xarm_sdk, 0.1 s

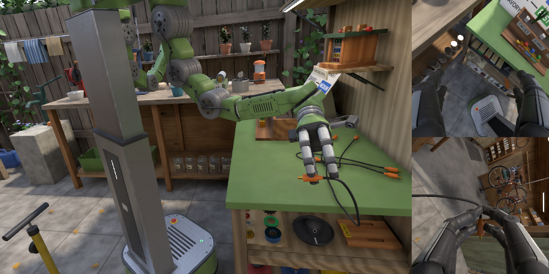R -82 -781 202, -81 -47 -35, -44 9 90, 0, tips 19 -1 146, 18 8 148, -18 12 145, -18 -12 145. L 550 221 228, 37 -46 -81, -39 -86 32, 126, tips 18 74 147, 18 -74 147, -18 -74 147, -18 74 147. Base. Camera -488 -891 451, 65 66 -38, 68 -72 -9
right.set_servo_cartesian([-82.0, -781.3, 201.8, 111.1, -16.3, -66.3])
right.set_gripper_position(0)
right.move_thumb(18.6, -1.1, 146.1)
right.move_index(18.4, 7.5, 147.9)
right.move_middle(-18.4, 11.5, 145.3)
right.move_ring(-18.4, -12.0, 145.3)
left.set_servo_cartesian([550.5, 221.5, 228.2, 158.3, -29.9, -12.8])
left.set_gripper_position(850)
left.move_thumb(18.4, 74.0, 146.6)
left.move_index(18.4, -74.1, 146.5)
left.move_middle(-18.4, -74.1, 146.5)
left.move_ring(-18.4, 74.1, 146.5)
base.move(0.0, 0.0, 0.0)

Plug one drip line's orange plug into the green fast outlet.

right.set_servo_cartesian([-36.5, -743.8, 199.8, 108.5, -21.8, -67.4])
right.move_thumb(18.1, 28.0, 125.0)
right.move_index(18.4, -37.5, 111.6)
right.move_middle(-18.4, -29.5, 116.7)
right.move_ring(-18.4, 29.0, 116.6)
left.set_servo_cartesian([550.4, 221.6, 228.3, 158.2, -30.0, -12.8])
